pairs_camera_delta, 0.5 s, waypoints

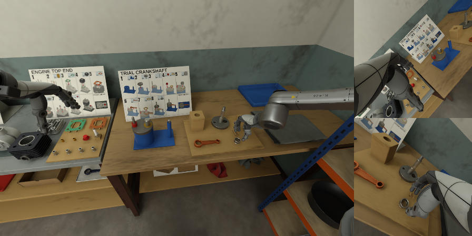R 320 80 751, 0 75 67, -13 -66 74, 46, tips 13 20 134, 26 82 135, 7 82 135, -11 43 72. L -360 -3 464, 0 75 67, -15 66 -74, 104, tips 9 10 133, 25 -112 135, 6 -113 135, -11 -113 131. Base. Camera 630, 0 -75 -66

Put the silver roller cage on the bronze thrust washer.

R: position x=-1 y=+32 z=+28 rotation rx=+0.0 ry=-0.4 rz=+0.3 grip=-1 thumb thumb_x=+0 thumb_y=+0 thumb_z=+0 middle middle_x=+0 middle_y=+0 middle_z=+0 ring ring_x=+0 ring_y=+0 ring_z=+0 | L: position x=+1 y=+0 z=+0 | base forward=+0 left=+0 turn_left=+0.0
